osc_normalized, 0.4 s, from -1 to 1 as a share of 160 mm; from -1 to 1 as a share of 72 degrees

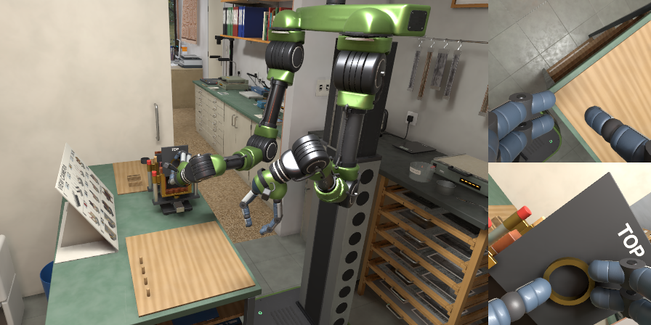R 531 -210 1088, 4 -100 -2, -50 -4 87, 28, tips 0 -23 130, 12 23 131, -12 23 131. L 432 329 1113, 26 1 -97, 74 -64 19, 25, tips 0 22 145, 12 -21 147, -12 -21 147. Base. Camera 780 1023 1605, -37 -85 -38, -92 38 4

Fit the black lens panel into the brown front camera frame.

[0.002, 0.001, -0.301, 0.005, 0.001, -0.001, 0.79, 0.000, 0.006, -0.007, 0.000, 0.006, 0.001, 0.000, 0.006, 0.007, 0.000, 0.000, 0.000, 0.000, 0.000, 0.000, 0.60, 0.000, 0.000, 0.000, 0.000, 0.000, 0.000, 0.000, 0.000, 0.000, 0.000, 0.000, 0.000]
